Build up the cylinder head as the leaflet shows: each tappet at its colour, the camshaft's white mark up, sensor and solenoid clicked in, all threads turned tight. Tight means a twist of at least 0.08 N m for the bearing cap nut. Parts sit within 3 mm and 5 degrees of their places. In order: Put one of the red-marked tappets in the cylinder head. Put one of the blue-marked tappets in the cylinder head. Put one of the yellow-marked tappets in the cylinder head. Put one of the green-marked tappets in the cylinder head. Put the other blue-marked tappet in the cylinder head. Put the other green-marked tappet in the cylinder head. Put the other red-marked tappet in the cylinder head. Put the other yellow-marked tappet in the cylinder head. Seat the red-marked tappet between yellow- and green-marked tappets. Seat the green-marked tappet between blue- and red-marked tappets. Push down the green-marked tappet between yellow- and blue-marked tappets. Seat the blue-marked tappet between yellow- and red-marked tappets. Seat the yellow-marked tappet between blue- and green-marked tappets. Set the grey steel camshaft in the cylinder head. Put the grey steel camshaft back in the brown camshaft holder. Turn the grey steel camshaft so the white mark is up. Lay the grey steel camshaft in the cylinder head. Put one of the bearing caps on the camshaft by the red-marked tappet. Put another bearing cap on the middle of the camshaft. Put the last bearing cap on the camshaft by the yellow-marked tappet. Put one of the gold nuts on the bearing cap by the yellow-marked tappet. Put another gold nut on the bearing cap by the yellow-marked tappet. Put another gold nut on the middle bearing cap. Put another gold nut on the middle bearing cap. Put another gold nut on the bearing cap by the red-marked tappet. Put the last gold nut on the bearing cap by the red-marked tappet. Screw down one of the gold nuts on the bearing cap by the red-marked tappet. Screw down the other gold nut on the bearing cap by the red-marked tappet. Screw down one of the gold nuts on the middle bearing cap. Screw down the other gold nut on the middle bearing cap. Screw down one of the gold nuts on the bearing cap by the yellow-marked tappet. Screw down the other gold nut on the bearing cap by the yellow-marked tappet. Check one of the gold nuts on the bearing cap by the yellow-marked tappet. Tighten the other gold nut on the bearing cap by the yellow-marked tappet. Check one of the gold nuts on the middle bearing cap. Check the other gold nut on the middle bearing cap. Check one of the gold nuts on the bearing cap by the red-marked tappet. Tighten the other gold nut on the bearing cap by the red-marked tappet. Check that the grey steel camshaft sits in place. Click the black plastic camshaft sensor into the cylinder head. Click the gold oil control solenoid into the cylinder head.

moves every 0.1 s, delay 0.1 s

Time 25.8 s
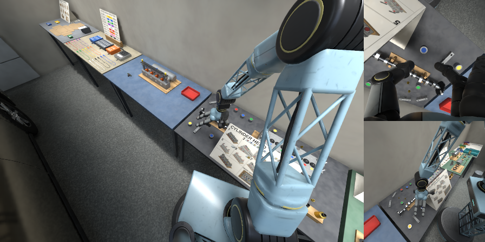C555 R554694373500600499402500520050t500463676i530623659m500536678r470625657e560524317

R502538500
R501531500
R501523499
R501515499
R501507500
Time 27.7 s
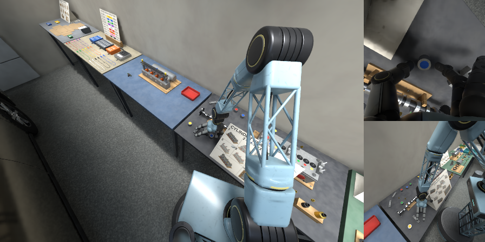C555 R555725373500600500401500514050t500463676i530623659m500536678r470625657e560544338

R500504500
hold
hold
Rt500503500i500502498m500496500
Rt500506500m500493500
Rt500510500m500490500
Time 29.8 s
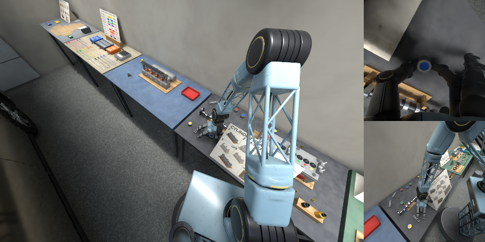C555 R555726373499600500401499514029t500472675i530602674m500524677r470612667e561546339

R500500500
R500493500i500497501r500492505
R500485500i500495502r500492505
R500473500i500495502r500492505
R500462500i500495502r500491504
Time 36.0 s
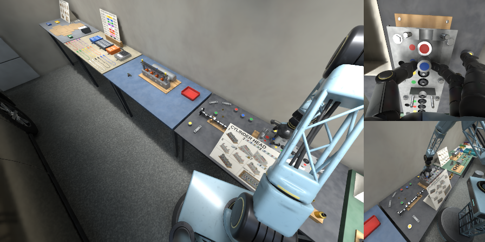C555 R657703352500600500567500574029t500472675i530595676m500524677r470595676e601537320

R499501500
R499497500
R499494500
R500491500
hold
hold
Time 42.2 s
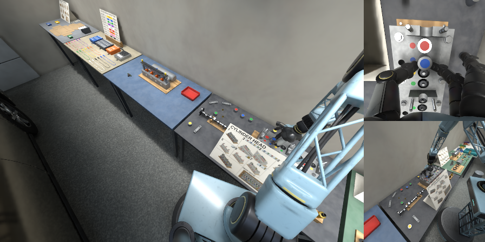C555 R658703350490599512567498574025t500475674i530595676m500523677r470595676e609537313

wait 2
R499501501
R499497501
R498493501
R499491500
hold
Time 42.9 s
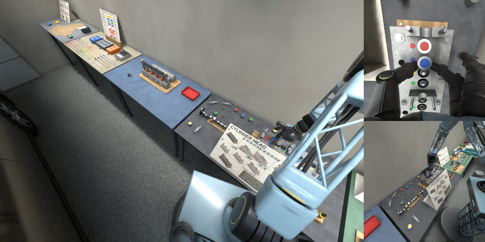C555 R658701351490599512567498574025t500474674i530595676m500523677r470595676e608536312

hold
hold
hold
hold
hold
R499491500
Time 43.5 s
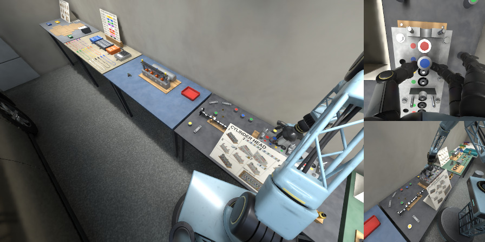C555 R658700350490599512567498574025t500474674i530595676m500523677r470595676e608535312

R499482500
R495472501500498499500
R488468502500496500500
R472468506499490500500
R457471510499482499500
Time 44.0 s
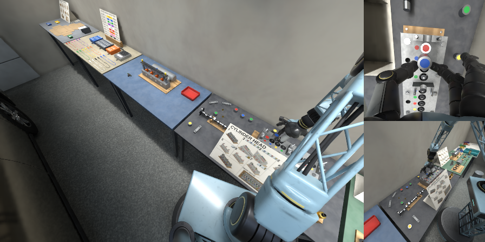C555 R654688351490599512564497577025t500474674i530595676m500523677r470595676e601528308

R448472513499475499500
R447473512498472499500
R448474512498469498500
R448474513498466498500
R447473512499464498500
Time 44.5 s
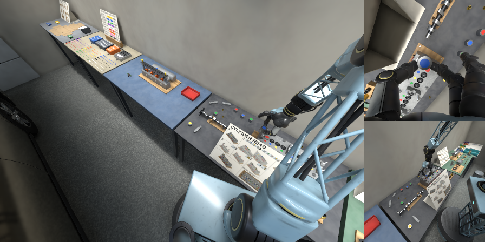C555 R626673358490599505518497598025t500474674i530595676m500522677r470595676e584517300

R447474512499463497500
R448474512499463497500
R448475512500463497500
R447476512501463498500
R447477512501463498500
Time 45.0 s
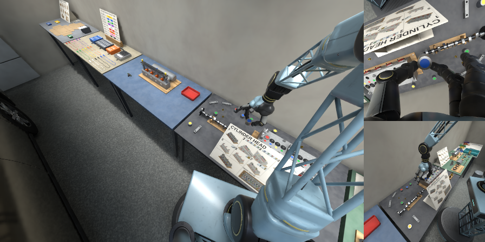C555 R598659364495600499450499587025t500474674i530595676m500522677r470595676e570509289

R445479512501464498500
R444483512501465498500
R443490513501468499500
R444500513501472499500e485501504
R453520511501479500500e488506517
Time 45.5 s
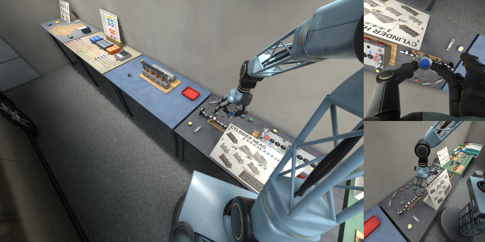C555 R568650371500600499408500538025t500474674i530595676m500523677r470595676e561506283

R464539508501486501500
R482553505
R495560501500498501500
R500562500
R501562500501501500500
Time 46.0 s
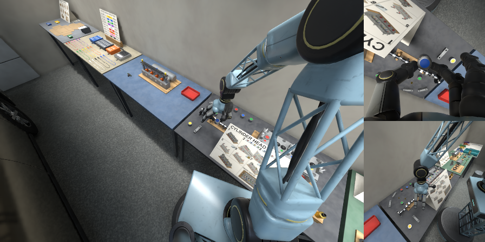C555 R555675373500600499402500520025t500474674i530595676m500522677r470595676e558513300

R502562500
R502560499
R502556499
R502550499
R502542500
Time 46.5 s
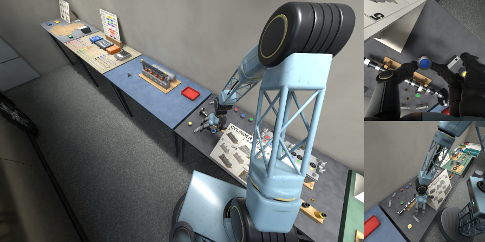C555 R555707373500600499402500521025t500474674i530595676m500522677r470595676e558530324

R501534500
R501525499
R501518499
R501512500
R501510500
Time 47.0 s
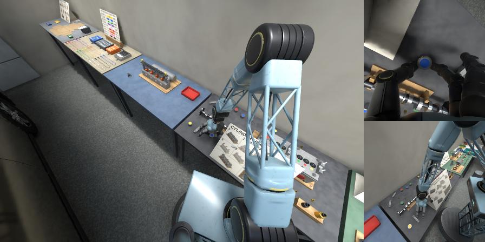C555 R555722373500600500402500521025t500474674i530595676m500522677r470595676e557542336

R500507500
R500506500
R500504500
R501503500
hold
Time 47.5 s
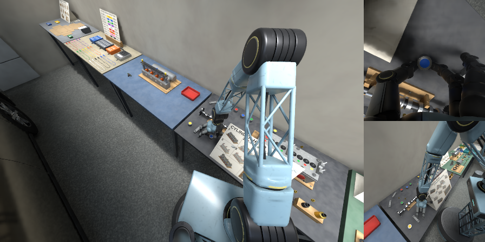C555 R555726373500600500402500521025t500474674i530595676m500522677r470595676e557545339

hold
R500500500
hold
Rt500506499m500491498
Rt500502499m500497499
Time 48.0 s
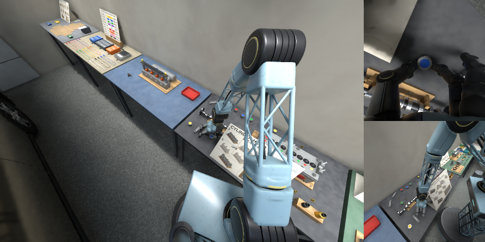C555 R555726373500600500402500521025t500474675i530595676m500522677r470595676e557546339

Rt500499500m500501500
hold
Rt500499500
Rt500499500m500501500
Rt500497500m500503500
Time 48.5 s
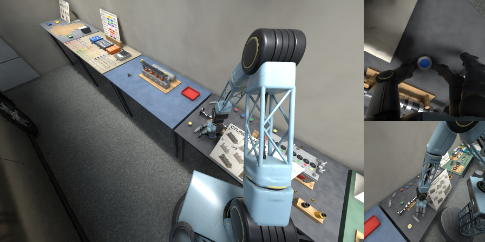C555 R555726373500600500402500521028t500473675i530595676m500524678r470595676e557546339

Rt500492500i500510495m500508500r500510495
Rt500491500i500519489m500510500r500517491
Rt500493501i500520488r500517490
Ri500518488r500516489
Ri500511492r500513490
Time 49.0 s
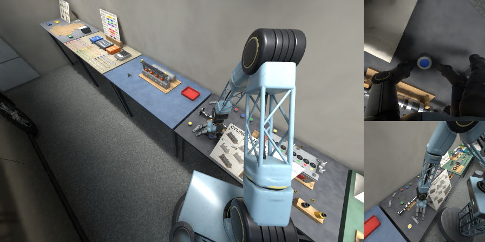C555 R555726373500600500402500521047t500464675i530614665m500534678r470611667e557546339

Ri500507494r500510493
Rt500499500r500506495
Ri500503498r500503498
hold
Rr500504496
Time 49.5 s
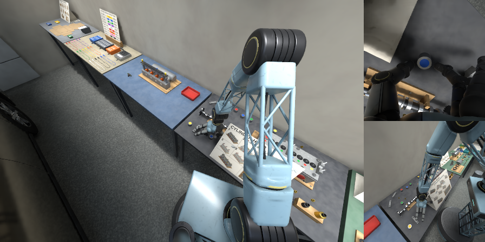C555 R555726373500600500402500521049t500463676i530625657m500535678r470622659e557546339

R500498499r500502498
R500491499r500502498e498493494
R500483500500499500500r500503497e498487489
R500476500500496500500e501482485
R500475500500493500500e504481483
R500485499e503489490
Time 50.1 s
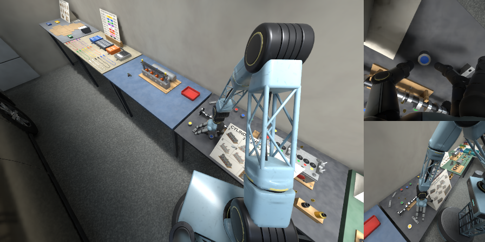C555 R555719373500600500402500519049t500462676i530625657m500535678r470622659e557540335

Re501498498
hold
R500501501
hold
hold
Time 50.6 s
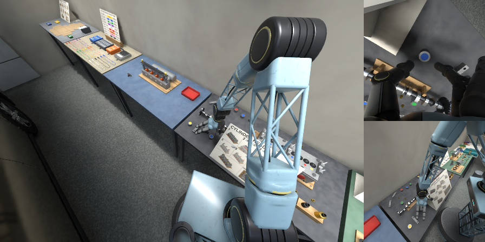C555 R555716373500600500401500515050t500462676i530625657m500535678r470622659e558538332

hold
hold
hold
R499507496
R498515493
R498522495500499500500
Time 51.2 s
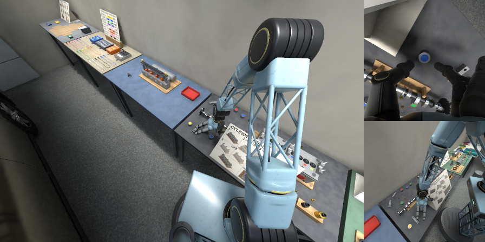C555 R555718372500600500401500515050t500462676i530625657m500535678r470622659e558539333

R499523499
R501517500
R501509500
R500504499
R500501500
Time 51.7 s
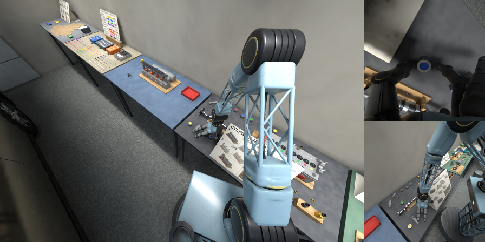C555 R554727372500600500401500514050t500462676i530625657m500535678r470622659e557546339

hold
Rt500502500m500499500r500503498
Rt500505500m500495500
Rt500508500m500492500
Rt500511500m500490500
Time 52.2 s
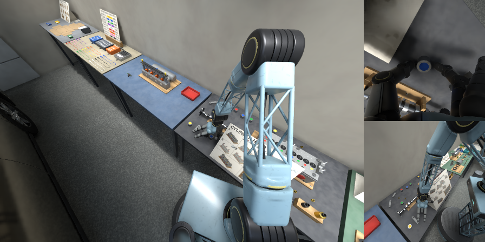C555 R554727372500600500401500514044t500465676i530625657m500532678r470624658e557546339

Rt500511500m500490500
Rt500503499i500499501m500496499r500499501
Rt500504498i500495504m500492497r500494505
Rt500507497i500493506m500487495r500493506
Ri500492506r500492506
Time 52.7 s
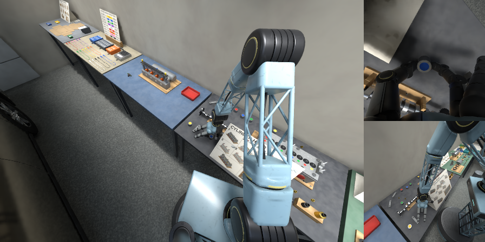C555 R554727372500600500401500514029t500472675i530622660m500525677r470621660e557546339

Rt500509497i500492506m500487496r500492506
Ri500492506r500492506
Ri500492505r500492505
Ri500492505r500492505
R500498500i500492505r500492505
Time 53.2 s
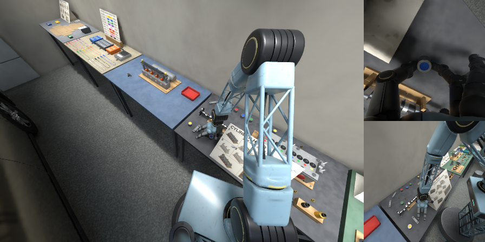C555 R554727372500600500401500514028t500473675i530609669m500524677r470609669e557546339

R500491500i500492505r500492505
R500482499i500492505r500492504
R500471499i500494503r500493503
R500461499
R500451500r500497502e502465465
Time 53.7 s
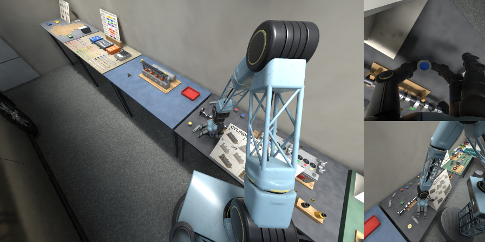C555 R554717371500600500401500514028t500473675i530598675m500524677r470597675e557540334

R500443500i500498501r500498501e501462459
R500439500e502462454
R500437500e502465452
R500437500e501468452
R500436500e500471453
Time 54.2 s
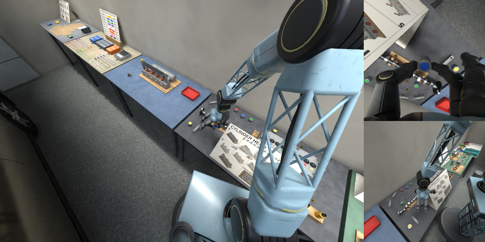C555 R554685371500600501401500514028t500473675i530596676m500524677r470595676e558520311

R502437499499501500500e500475454
R506439499499503500500e500479456
R521448496499508500500e503484462
R538461493499515501500e506488470
R551482491499524501500
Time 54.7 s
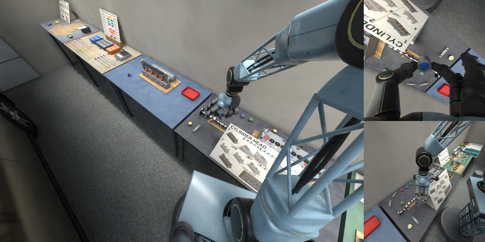C555 R561654370500600501402500522028t500473675i530596676m500524677r470595676e559507286

R557500490499531500500
R558512490499535500500
R557517490500537500500
R555520489500538499500
R552522489500538499500
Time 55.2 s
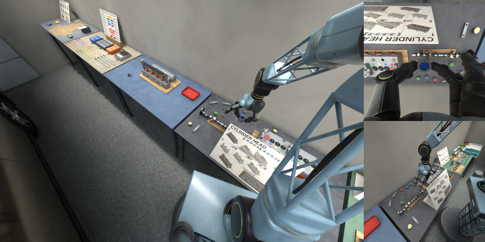C555 R591657365499600500433499575028t500473675i530596676m500524677r470595676e565507285

R551523490500538499500
R551524491500538500500
R551526490500538500500
R552526490500537499500
R553526490500536499500
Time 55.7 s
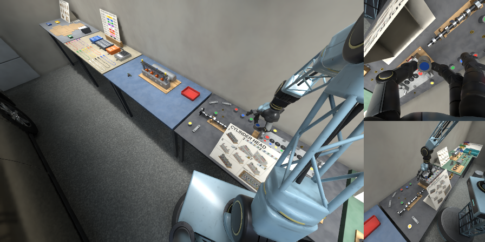C555 R619671359499600500500500600028t500473675i530595676m500524677r470595676e574513296

R552526490500535500500e520521527
R553526490500532499500
R551526491500528499500
R546524491501522499500
R540523492501516499500
